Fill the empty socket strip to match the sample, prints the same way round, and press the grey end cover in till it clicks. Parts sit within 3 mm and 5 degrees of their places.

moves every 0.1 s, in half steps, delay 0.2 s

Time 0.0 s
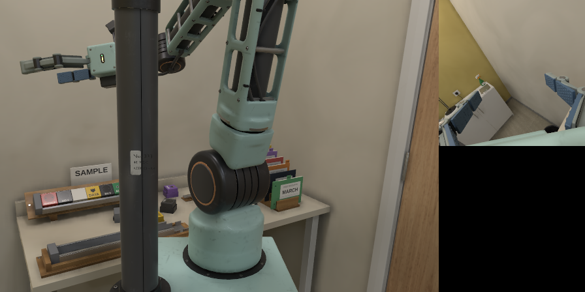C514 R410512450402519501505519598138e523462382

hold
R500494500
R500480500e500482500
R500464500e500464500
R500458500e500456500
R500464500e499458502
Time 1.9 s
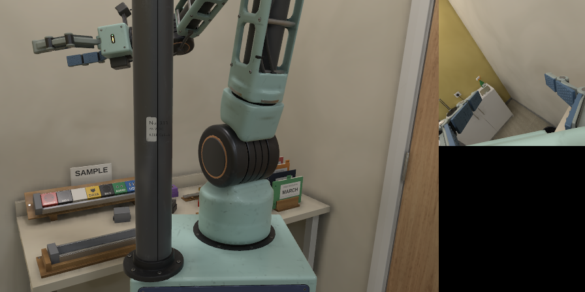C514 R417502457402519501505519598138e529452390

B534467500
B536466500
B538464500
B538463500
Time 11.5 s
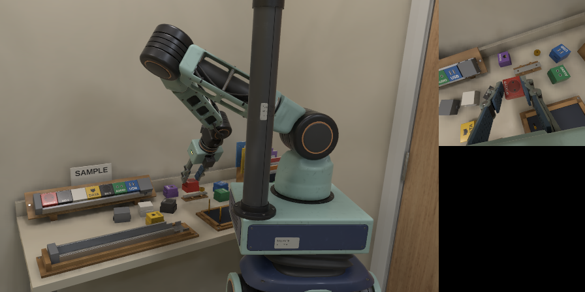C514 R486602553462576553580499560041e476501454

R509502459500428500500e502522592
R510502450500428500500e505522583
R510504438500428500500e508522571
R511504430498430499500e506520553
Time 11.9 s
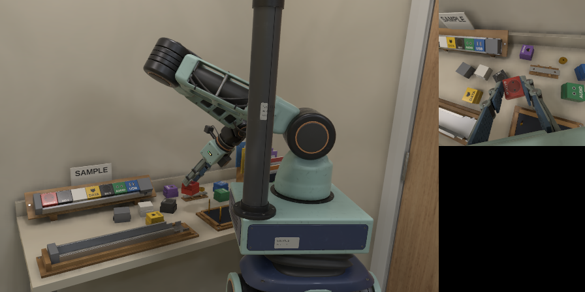C514 R487602545441576527539498592041e476506472

R514502422498430499500e512502543
R517504415498428499500e526470540
R515510414499430502500e524466528
R516518418500434500500
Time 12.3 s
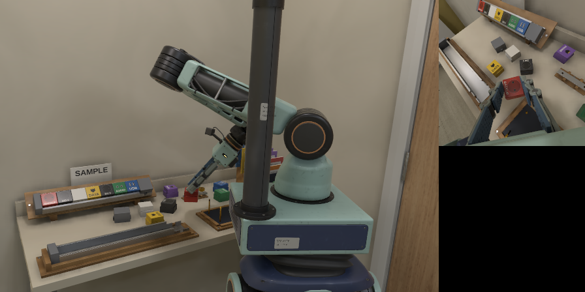C514 R489602529436577493487499599041e479505481

R510538440499450497500
R505552463499470497500
R503538486500486500500
R503514497
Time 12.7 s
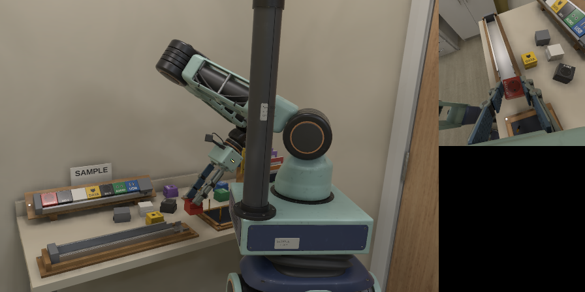C514 R492608514445577468448499586041e479508484

hold
R500500500
hold
hold
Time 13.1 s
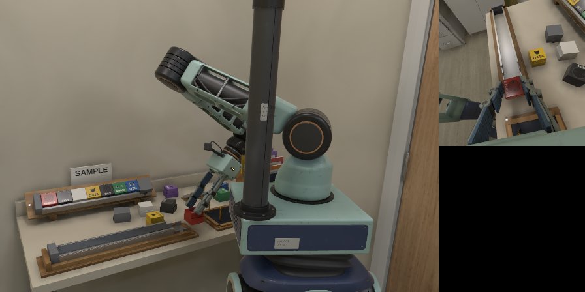C514 R492612513446577466445499584041e479509485

R497504501e493508495
R497510501501502498500
R496512500
R494510498
R489510494503500499500
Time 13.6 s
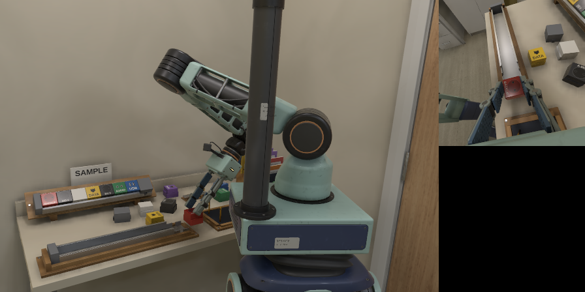C514 R492613513446577466446499584041e478510484

R485512488
R480510484501500498500
R478510485
R475506482e492500471
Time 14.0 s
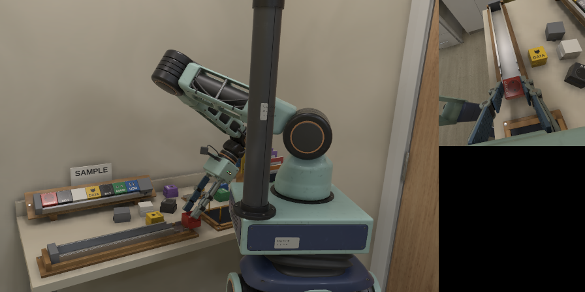C514 R489615512447578467446499584041e477511481

R471504481
R468504477
R466504477
R465506474e494496464
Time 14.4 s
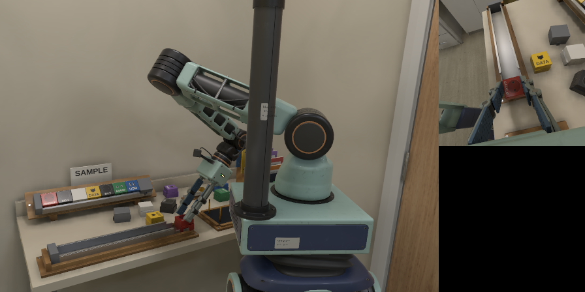C514 R483616508447578467446499584041e476509475

R465506474e496498464
R464504476499500502500e497496469
R462504475
R466504477
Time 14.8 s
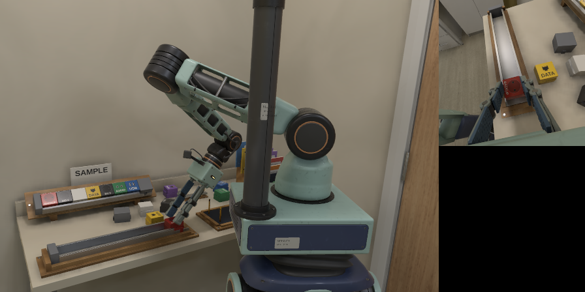C514 R476616503446578467446498584041e475508467

R474502479500500500500
R480502484
R485502490
hold
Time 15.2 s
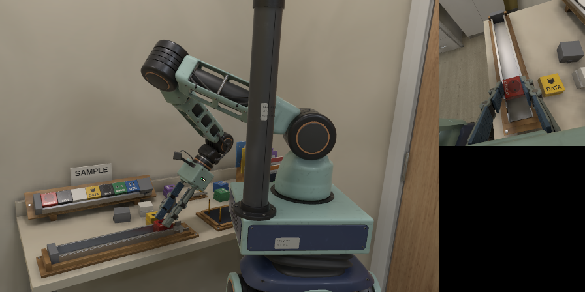C514 R469616499446577467446498584041e475506462

hold
hold
R500500500500500500521
hold
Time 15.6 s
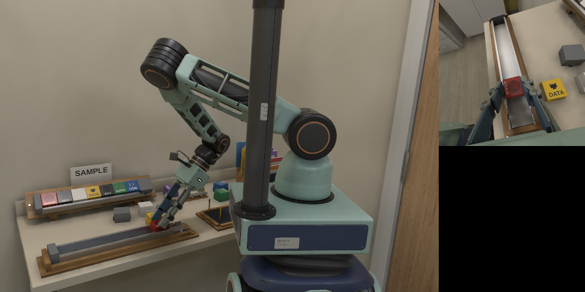C514 R468616498446577467446498584041e475505462

hold
hold
hold
hold
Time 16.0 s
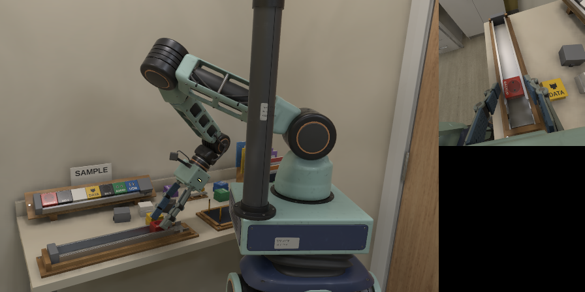C514 R468616498446577467446498584062e475505462

hold
R500472504500486500500e504490495
R498448510501472498500e510480497
R497452518503452497500e505490510
R497474525503438497500e495512524
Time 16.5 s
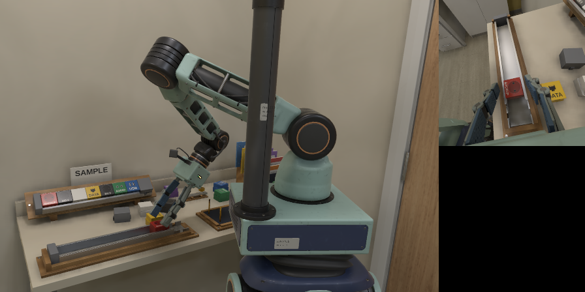C514 R468611499450578462438499578062e476503461

R498490527504430495500e491528529
R501496526505430498500e491530524
R500496528506430500500e490530520
R498498527506432500500e491528514
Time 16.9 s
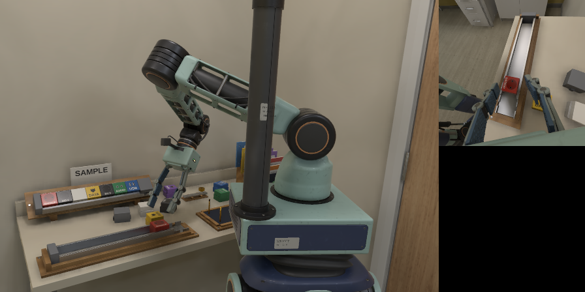C514 R467607504477581446408499538062e475507466

R498500527506430500500e492526510
R498500527506428502500e493526508
R498502529506428502500e492526504
R498502527504430501500e494522500
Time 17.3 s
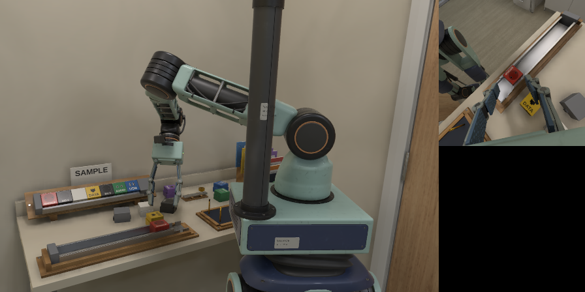C514 R467606510507583445401499486062e473514469

R500502528502430501500e494520498
R500502530501430503500e492524493
R498504529499430502500
R498506527498430499500
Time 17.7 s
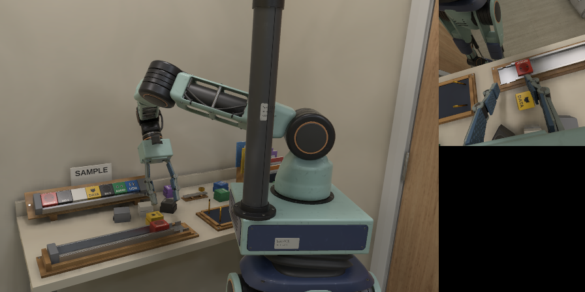C514 R467607517533584457422499437062e472519468

R498504529499428497500
R498506529500428496500e494514464
R498506529500428496500e493516455
R498506527500434496500
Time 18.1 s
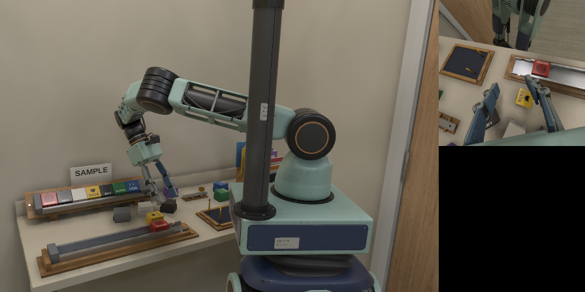C514 R467608523553582480466499406062e470522464

R500502517501460498500e501484479
Re507468505
Re509464521
R500502500500500500500e509468527
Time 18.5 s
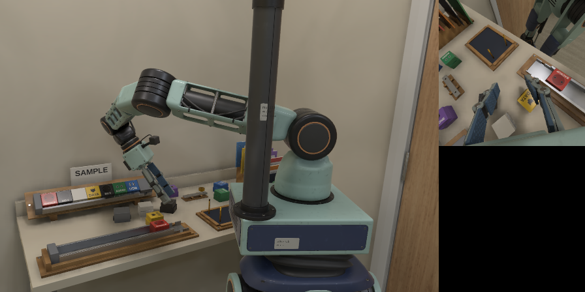C514 R467608527558581497497499400062e470520460

R498502506501484498503e510468514
R497504518501456496500
R497504525502438494500
R497506526503432493500
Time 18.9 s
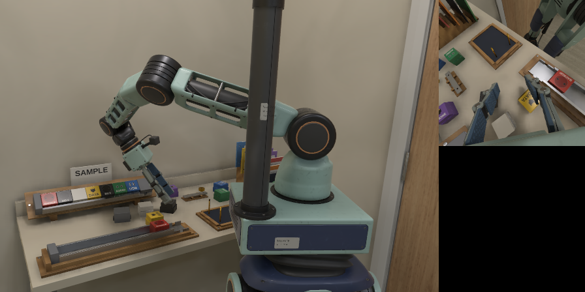C514 R466609529559580506512499401065e472513461

R496506528505430491500
R496508528507430492500
R496508528508430495500
R496508528508432495500e514484433
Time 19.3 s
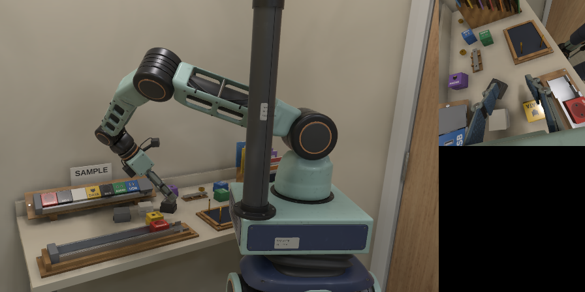C514 R466610535553576538559500419065e473510449

R496506528510434495500e516488435
R496506528510434495500e513496441
R497506525510440497500e513500449
R499506521509452499500
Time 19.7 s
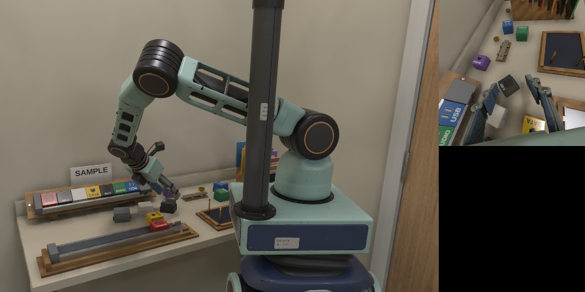C514 R465612541530571564591500458065e476507436

R500504513507468498500
R498502506
hold
hold
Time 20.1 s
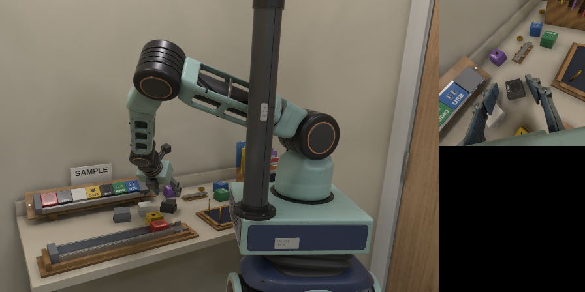C514 R464613544513568572598500482065e477508430

hold
R504514508
R505530515499502502495
R504536512
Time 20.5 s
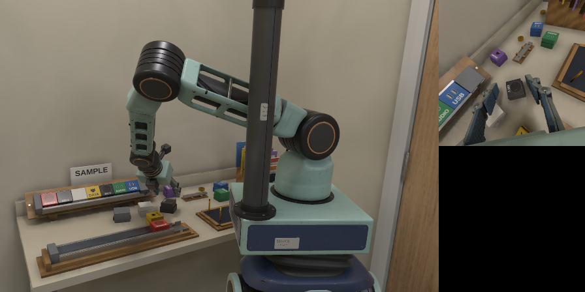C514 R464614544513567573598500482065e476509431

R502532505500500500468
R499518502
hold
hold
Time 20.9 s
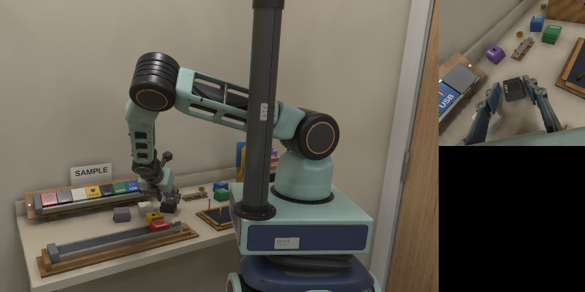C514 R465620546513568572598501481043e474514433

hold
R502462501
R502426501500506500500
R507422494500528500500
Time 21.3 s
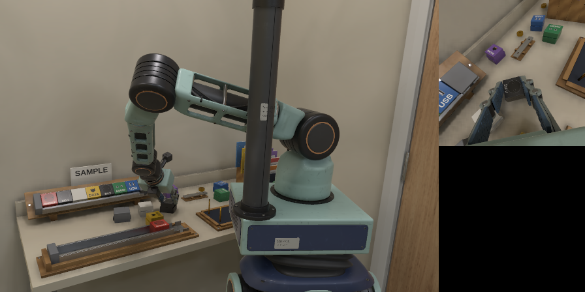C514 R465617546513568572598501481041e475512432

R516442487501554498500
R516464480501566498500e488512526
R518482479501568498500e478534537
R520492480501568498500e473544550
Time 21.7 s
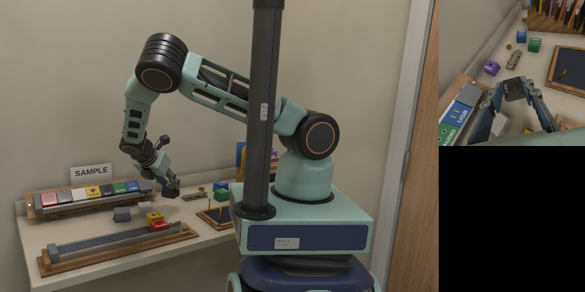C514 R468604544536568564587501450041e477505436

R518496479501570498500
R518498479498570499500
R518502479498570499500
R520502480500568500500
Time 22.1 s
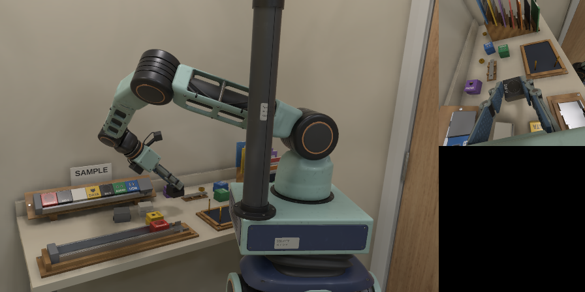C514 R471602539563568538551500414041e472514449

R518502479500568500500e492540585
R518502479498570499500
R518502481499570497500
R518502479500570500500
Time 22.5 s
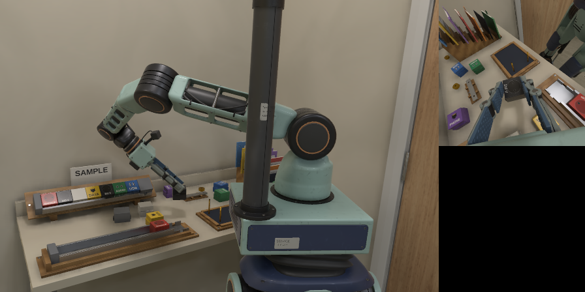C514 R475603534574568502503500400041e471521467

R518502479500570500500
R517500478500570500500e518506566
R516502480498568499500e519504558
R516500480500568500500
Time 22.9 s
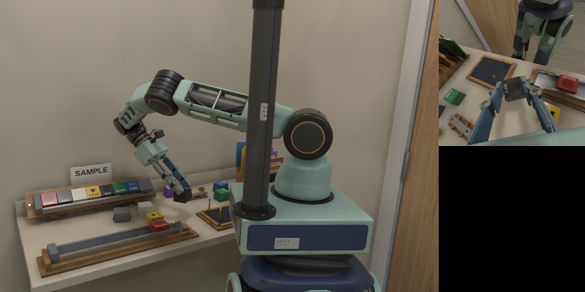C514 R479603530565568465453500412041e474523483

R516500480500568500500e529468549
R514498480500570500500e536452552
R514500480500570500500e539446544
R514500480500568500500
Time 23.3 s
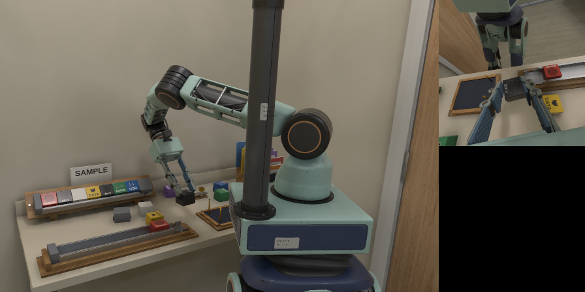C514 R482603525539568437415500447041e480518494

R514498480500568500500
R513498481503568499500
R514500484503566499500e520460503
R515502482500566500500e517464500
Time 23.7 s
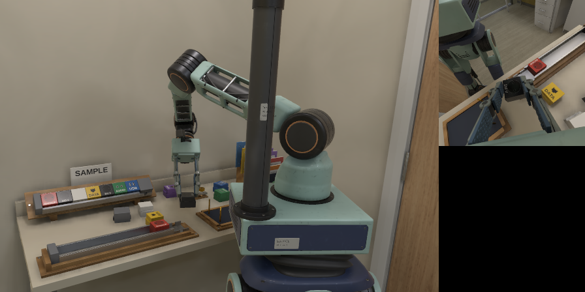C514 R485603521503568427400500496041e487507499

R515504482500568500500e519464501
R514506484501568498500e522462499
R514508484501568498500e518466496
R514514484501566498500e517472496
